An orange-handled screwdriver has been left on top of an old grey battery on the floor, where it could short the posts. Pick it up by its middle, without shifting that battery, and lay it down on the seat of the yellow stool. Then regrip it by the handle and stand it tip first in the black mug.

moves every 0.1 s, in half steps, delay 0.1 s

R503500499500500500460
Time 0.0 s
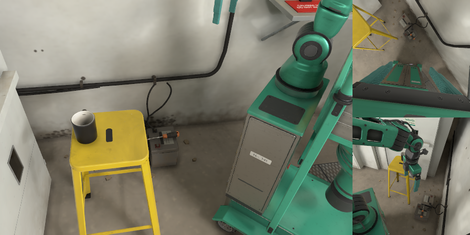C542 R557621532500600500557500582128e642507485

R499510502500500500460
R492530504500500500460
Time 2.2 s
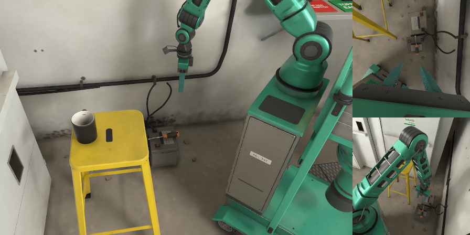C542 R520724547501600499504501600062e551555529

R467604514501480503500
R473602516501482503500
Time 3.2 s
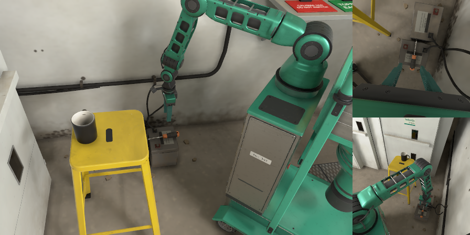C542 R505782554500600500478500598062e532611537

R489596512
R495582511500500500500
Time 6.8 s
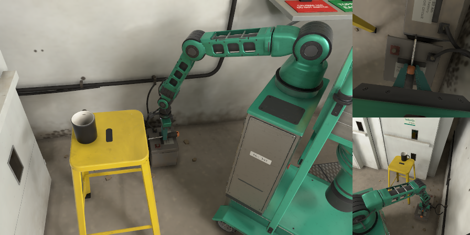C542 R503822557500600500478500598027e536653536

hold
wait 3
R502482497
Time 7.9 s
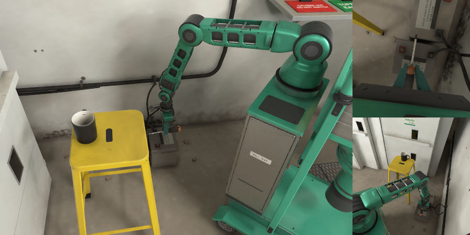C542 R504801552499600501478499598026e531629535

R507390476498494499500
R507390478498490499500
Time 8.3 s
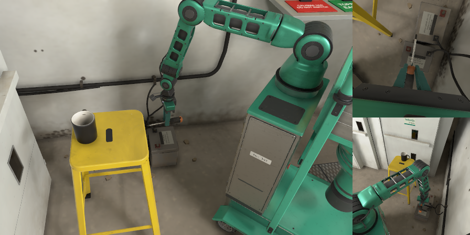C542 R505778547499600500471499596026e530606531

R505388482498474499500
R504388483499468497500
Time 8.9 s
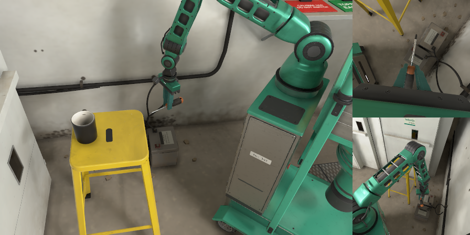C542 R506742541499600500440500580026e536573520

R497392476500466500500
R495392475501466498500
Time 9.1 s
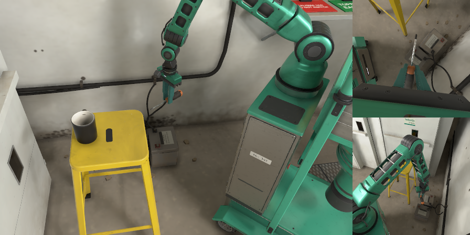C542 R505731539499600500430499572026e540563516

R491392470501464498500
R487396465500466500500
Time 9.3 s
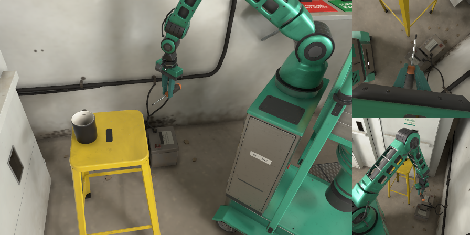C542 R504720535500600501421499562026e545554511

R484400456498466499500
R478406447498466499500
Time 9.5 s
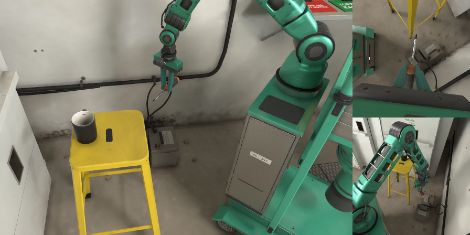C542 R502709531500600500414500551026e550547506

R473414439500466500500
R470424430500466500500
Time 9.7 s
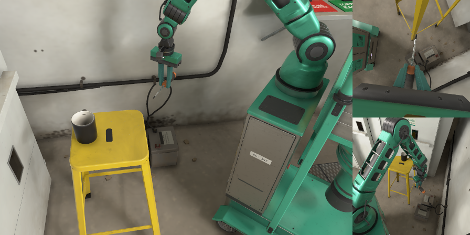C542 R499699524500600500408500540026e554541501

R467434420500466500500
R462446412500464500500
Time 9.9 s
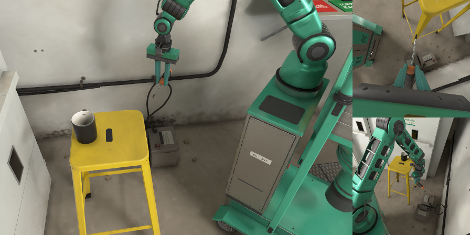C542 R496692516500600500404500528026e557537496

R461458407500466500500
R458466400500466500500
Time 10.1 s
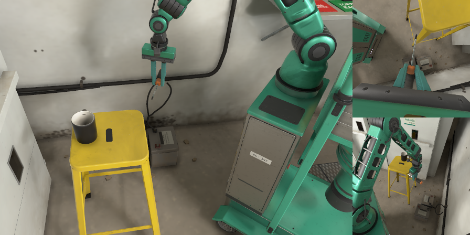C542 R491688506500600500401500515026e558536491

R459474399500466500500
R461486400500468500500
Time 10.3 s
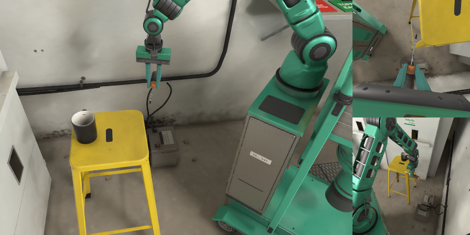C542 R487685495500600500400500502026e558536486

R461492400500472500500
R460496397499478502500
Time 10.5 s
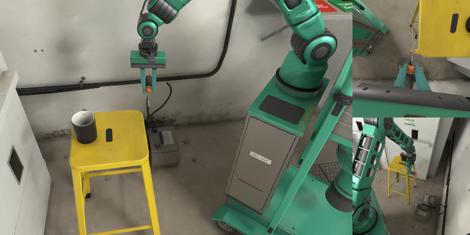C542 R482684485501600501400501492026e556538481

R462500395499482502500
R462506398499490502500
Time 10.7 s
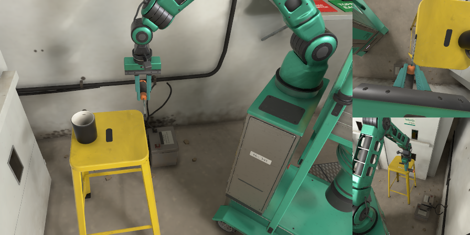C542 R478684474500600500401500485026e554541476

R462510398499494502500
R469512410
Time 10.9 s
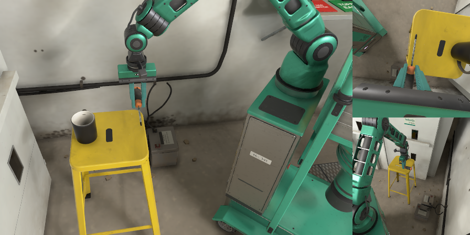C542 R474686463500600500402500483026e552544471

R477512427
R484510451
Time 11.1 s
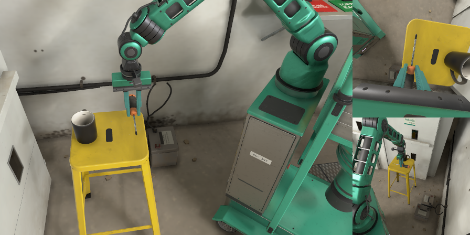C542 R471687455500600500402500482026e550547468

R490508465
R494504479
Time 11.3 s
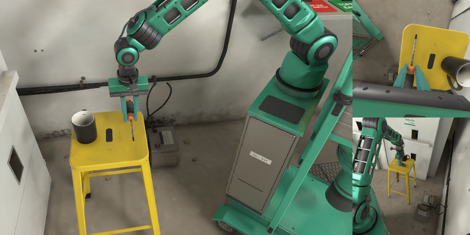C542 R469688451500600500402500482026e549549466

R499504487
hold
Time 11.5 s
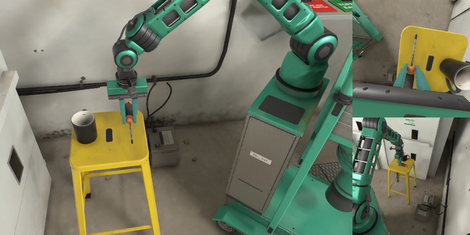C542 R469689450500600500402500482026e548550465

hold
R503496499
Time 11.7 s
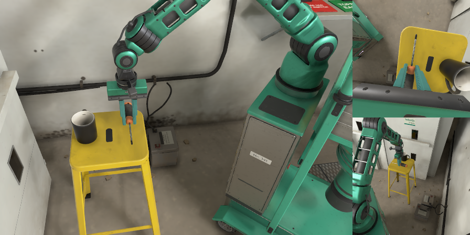C542 R469689449500600500402500482026e548550465

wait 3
R504516501
R504534501501500498500
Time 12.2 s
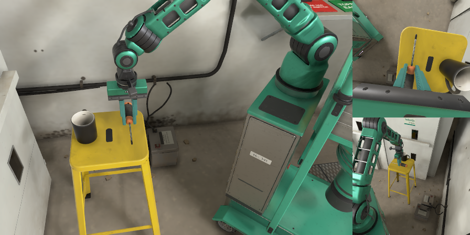C542 R469689449500600500402500482026e548550465

R506542502
R504538501502500501500
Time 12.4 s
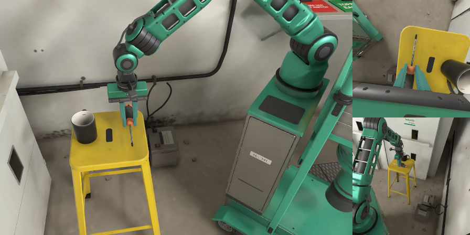C542 R469694449501600500402501482026e546554464

R503528502
R503516499
